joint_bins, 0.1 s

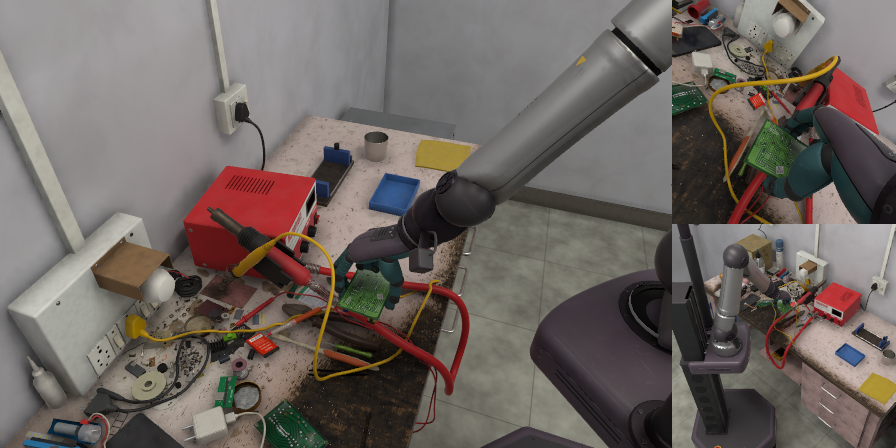R joints -34 17 22 127 -100 9 107, 307 348 135, -3 6 -100, 72 69 2, 57, tips 15 11 125, 24 85 125, 7 81 125, -10 41 63, -22 39 57. Torso joints 628. Camera -163 603 721, 71 -31 -64, -40 -91 -1

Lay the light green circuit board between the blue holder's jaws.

138 129 134 126 145 129 107 112 128 128 128 128 128 128 128 128 128 128 128 128 128 128 128 128
